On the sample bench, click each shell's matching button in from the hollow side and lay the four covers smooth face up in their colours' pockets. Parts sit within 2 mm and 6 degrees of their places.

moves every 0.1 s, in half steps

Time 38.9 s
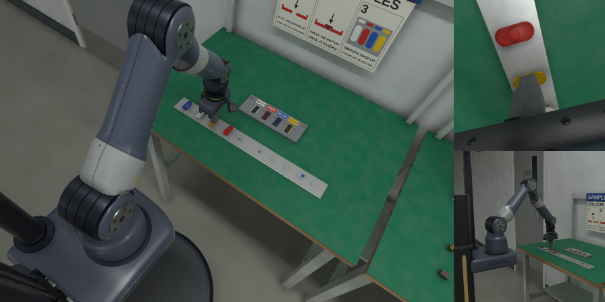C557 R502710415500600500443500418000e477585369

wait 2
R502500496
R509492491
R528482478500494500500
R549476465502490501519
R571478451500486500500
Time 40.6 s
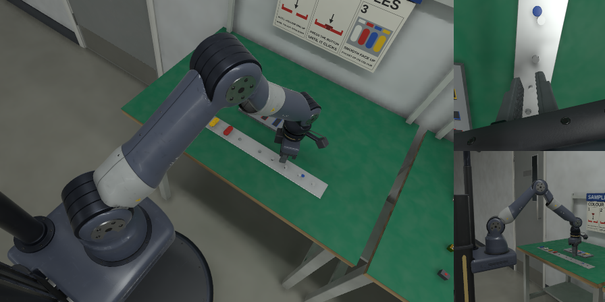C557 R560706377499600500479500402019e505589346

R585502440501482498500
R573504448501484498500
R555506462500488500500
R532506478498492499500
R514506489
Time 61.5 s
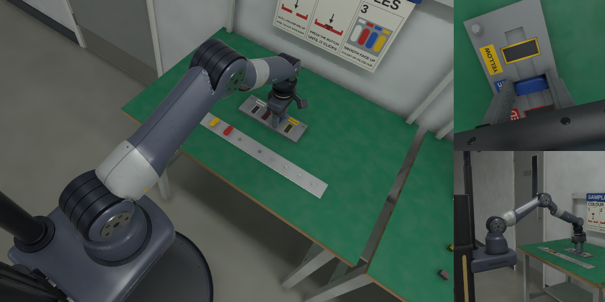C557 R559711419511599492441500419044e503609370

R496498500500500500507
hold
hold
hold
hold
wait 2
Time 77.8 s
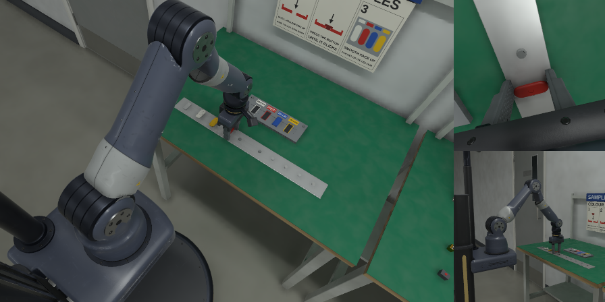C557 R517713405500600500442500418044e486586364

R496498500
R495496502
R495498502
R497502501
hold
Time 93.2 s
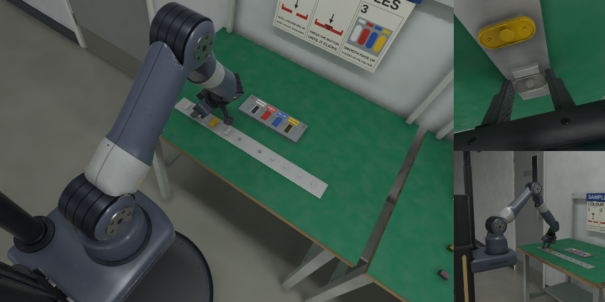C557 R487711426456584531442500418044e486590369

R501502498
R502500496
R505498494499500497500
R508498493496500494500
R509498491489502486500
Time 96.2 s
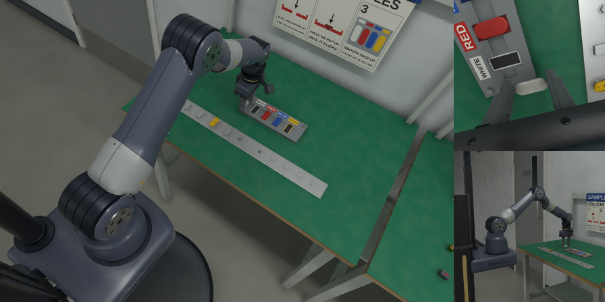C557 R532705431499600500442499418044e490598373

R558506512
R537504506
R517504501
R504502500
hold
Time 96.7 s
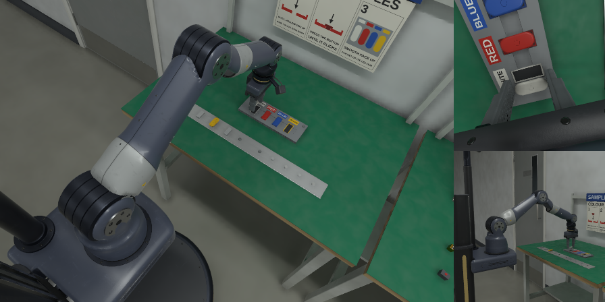C557 R539706433500600500442500418044e495605374

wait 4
R498498499
hold
hold
hold
R502502496497500496500
R507508494496500494500
R510514493496502494500
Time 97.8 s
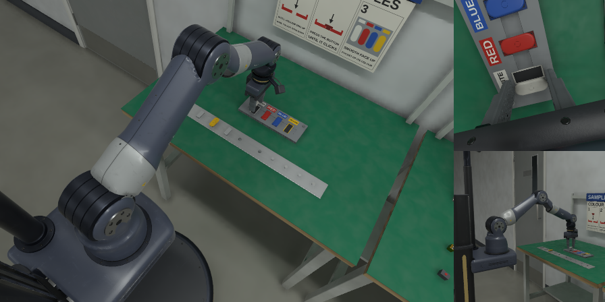C557 R539707432502600498442500418044e494605375

R510518493494502493500
R507516494496500494500
R504512497
R502506496
hold
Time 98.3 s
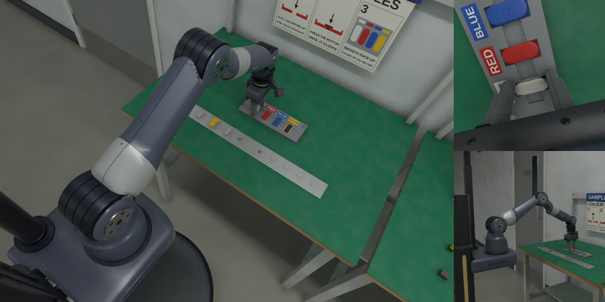C557 R541711432506600496442500419044e495608376

R498500499
R497498501
R495498502
hold
hold
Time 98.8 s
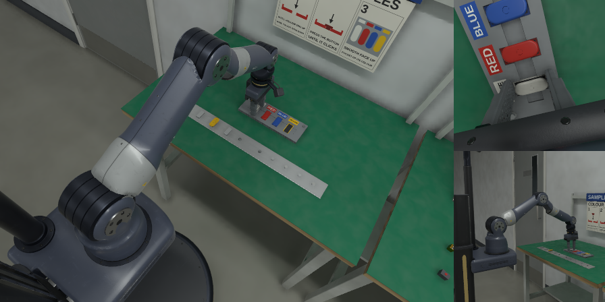C557 R541711432506600496442500419044e494608376

R497498501500500500507
hold
hold
R499500497
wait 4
R495490496499500497500
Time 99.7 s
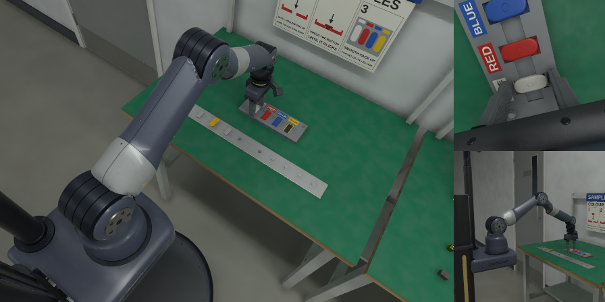C557 R540711432506600496442500419051e494608377

R488482492495500496500
R469472486491500487500
R446470473484500477503
R422474464478502468500
R406486456472502461500
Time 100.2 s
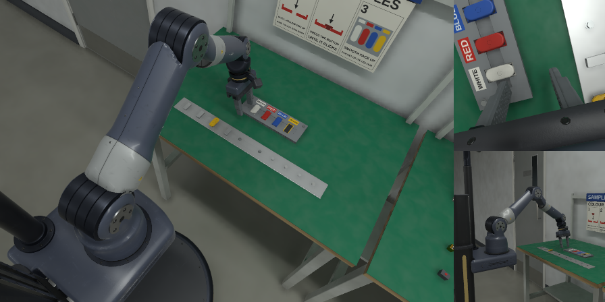C557 R526705426526595481441500419054e483598377

R398496453469502457500
R402500454470502460500
R417504461474500466500
R435506470481500474500
R461508480490502484500
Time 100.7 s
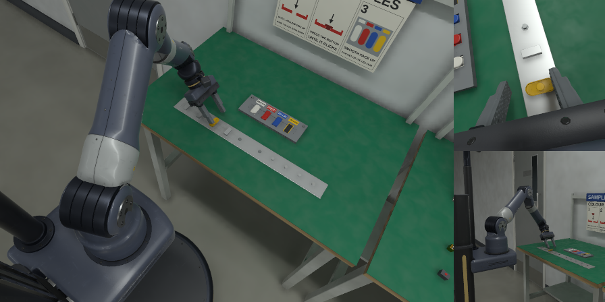C557 R504706416553576462441501419054e463596384

R479506488494502493500
R494502493496500498500
hold
hold
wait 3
R502500496
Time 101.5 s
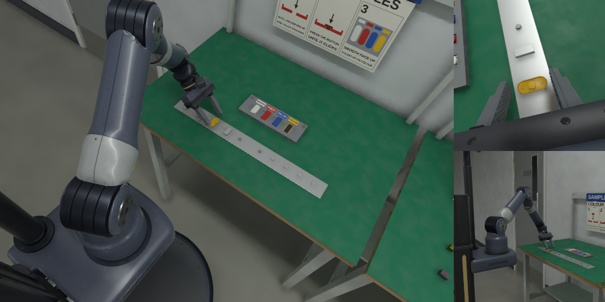C557 R503707415554574460441500419054e461597385

hold
hold
hold
R501504498
R501510498
R502516496500498500500
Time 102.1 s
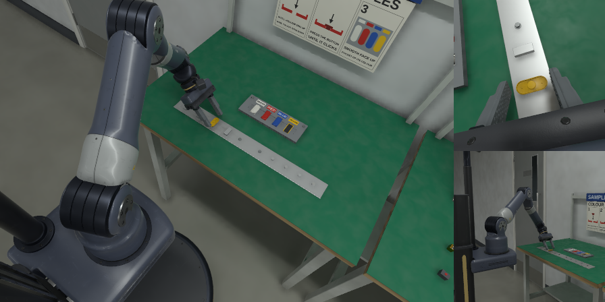C557 R503709415554574460441500419054e461598386

R502518496
R502514496
R501508498
hold
hold
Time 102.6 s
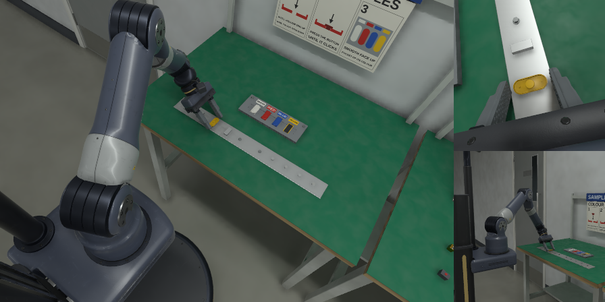C557 R503712414554574461442500419054e461600387

R499498497502500501487
hold
hold
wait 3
R501496498
R500492500505500504500
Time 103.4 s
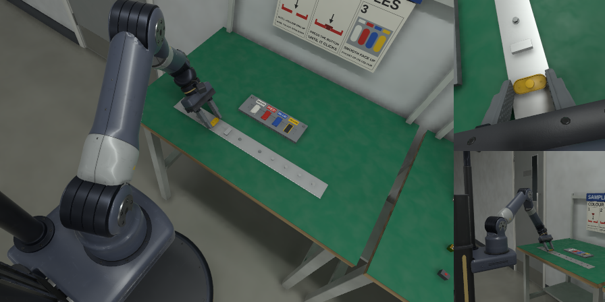C557 R503711414554575461442500419044e461600387

R497488501510498516500
R496488500519498526500
R495490502525500536500
R494494504531500543500
R492496503532500546500
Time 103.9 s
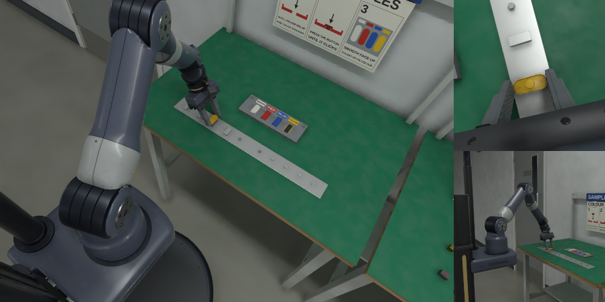C557 R502709416532592477442500419044e467589378

R492496503531498547500
R492498503533498548500
R493500501532500546500
R493500501534500546500
R495500502532500546500
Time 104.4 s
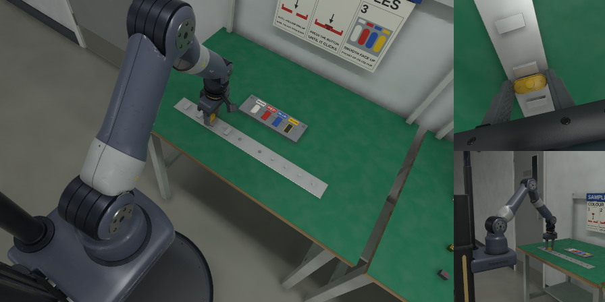C557 R500709417490599507442500418044e479584367

R495502502532500546500
R495504502529498542500
R496506503524498533500
R497506501519500525500
R498506499512500517500
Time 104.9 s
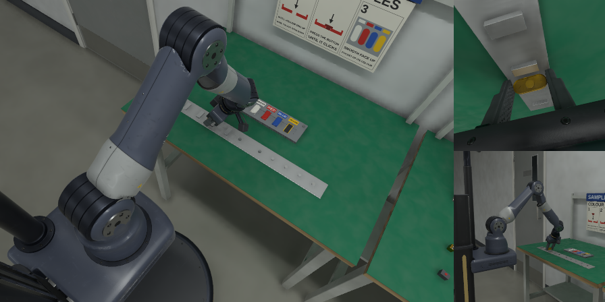C557 R499710418459586529442500418044e492590364

R499506497505500509500
R501502498503500504500
R502500496
R503498493497500496500
R506498492494500493500
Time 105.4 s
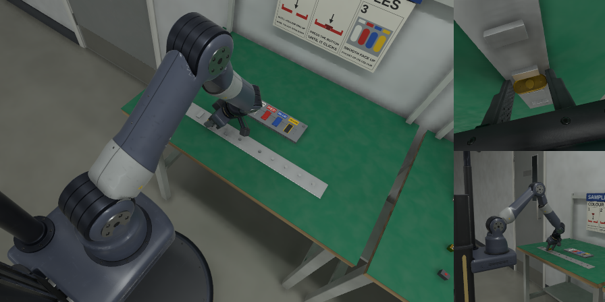C557 R499711417456584531442500418044e494591364

R508498493491500487500
R509498491486500478500
R511496492480500471500
R511496492476500467500
R511496492477500465500
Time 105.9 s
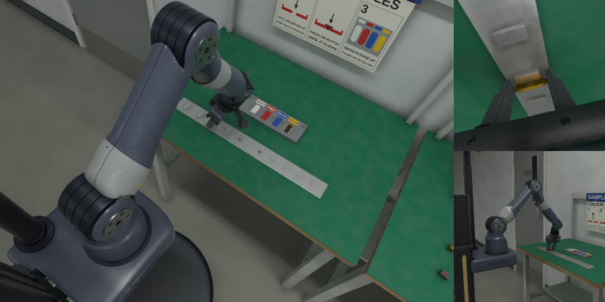C557 R502711416475595517442500418044e486587365

R511498492478500468500
R511500492480500471500
R510502493485500475500
R507502494488500483500
R504502495492500490500
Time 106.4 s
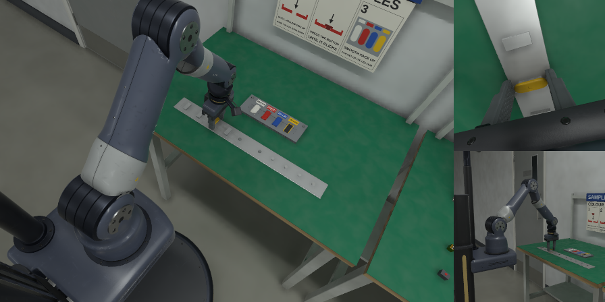C557 R504711414498600501442500418044e479585368

hold
hold
R502494496
R509486495
R530474496
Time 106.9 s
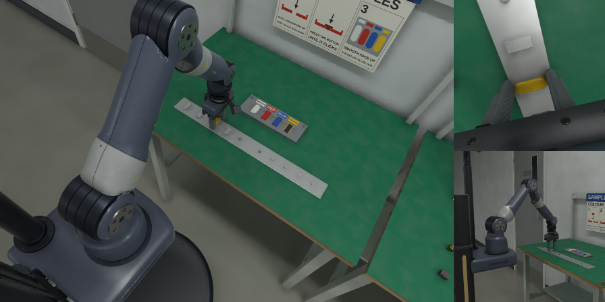C557 R505710414500600500443500418044e479585368

R555468499
R580470498
R597478496
R607488497
R607498497
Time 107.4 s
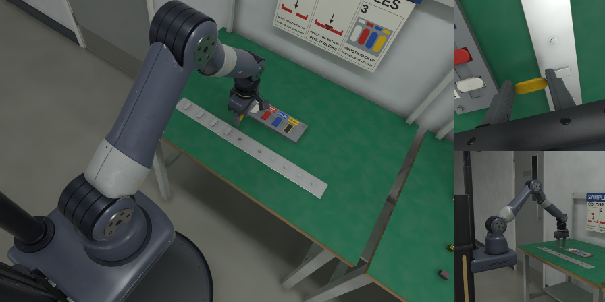C557 R527704414500600500443500418044e488588364

R608502495
R607502497
R605502496
R603502497
R588504497
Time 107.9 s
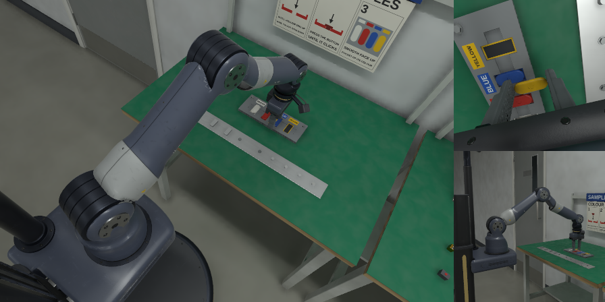C557 R556705413499600500443500418044e503602364

R565506497
R537506497
R519504498
hold
R500500500
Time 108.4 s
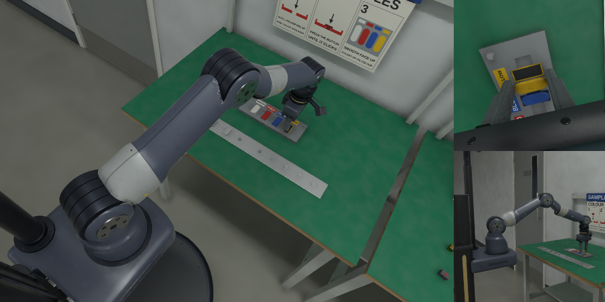C557 R567706413500600500443500418044e509609364

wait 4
R498498499
R497498501
hold
R498498499
hold
R499498497
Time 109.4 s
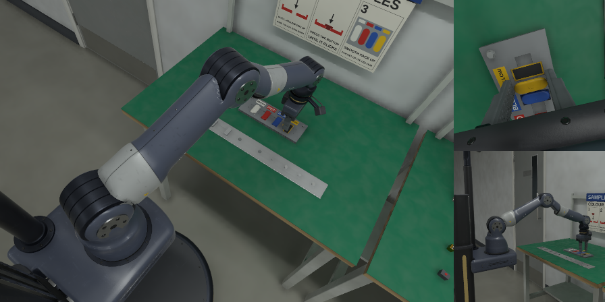C557 R566706413500600500443500418044e509609364

R502502496500502500500
R507508494
R510514493500502500500
R511518492500502500500
R507518494500502500500
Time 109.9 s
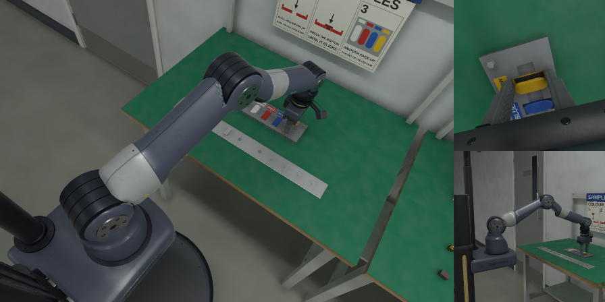C557 R568710412500600500441500419044e510612364

R504512497
R501506498
hold
R496500498
R496498500
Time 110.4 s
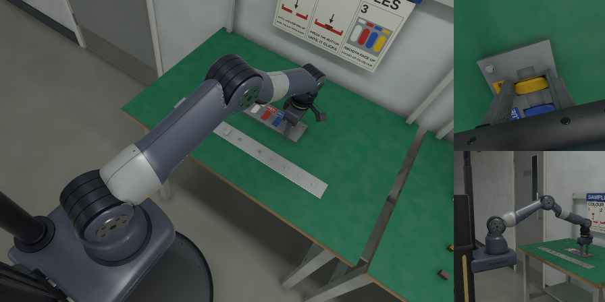C557 R569712412500600500441500419044e511613364

R495498502
hold
hold
R496500500500500500507
hold
R498498499
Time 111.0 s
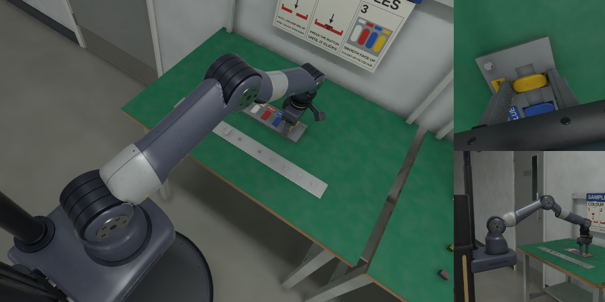C557 R568712412500600500441500419051e510613364

hold
hold
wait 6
R498498499500500500490
hold
hold
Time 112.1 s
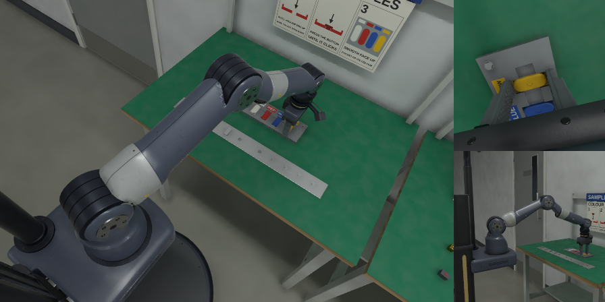C557 R568711412500600500441500419044e510613364

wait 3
R498498499
R497498501
R495500502
hold
hold
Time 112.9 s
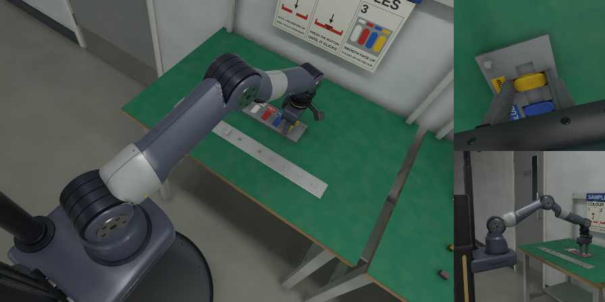C557 R568712413500600500441500419044e510613365

hold
R497498501500500500515
R497498501500500500507
R498498499
R499498497
hold
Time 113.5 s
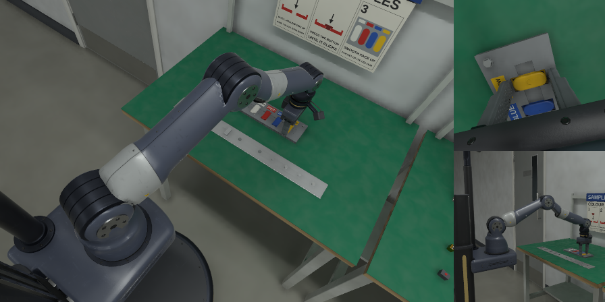C557 R567712413500600499441500419051e510613365

hold
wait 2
R499490497
R497478496
R492462489
R485448480500500500540
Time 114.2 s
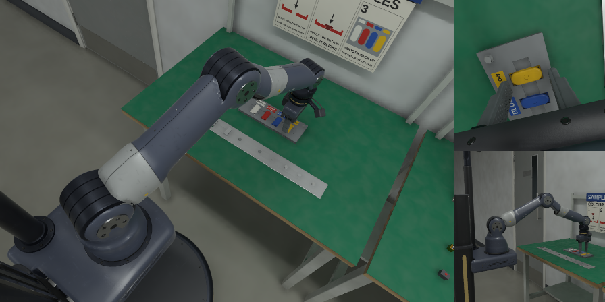C557 R566706412500600500441500419052e509609364

R475438464500500500540
R465432451500500500540
R461430442500500500540
R461434442500500500536
R461434442
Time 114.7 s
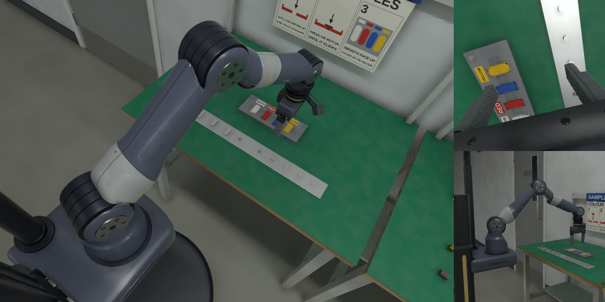C557 R557688398501600500441500419097e500588354

R463438447
R472454461
R481470474
R491486487
hold
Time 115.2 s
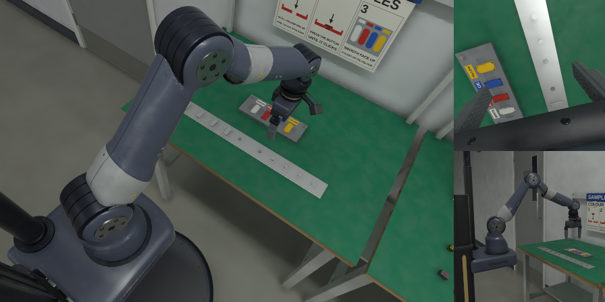C557 R551679390500600500441500419110e492578346

hold
hold
hold
hold
hold
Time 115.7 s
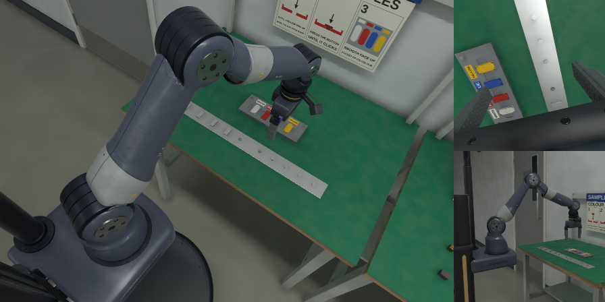C557 R551679391500600500441500419110e493578346

hold
hold
hold
hold
hold
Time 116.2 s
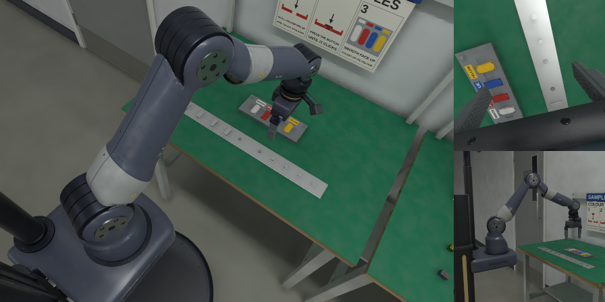C557 R551679391500600500441500419110e493578346

done
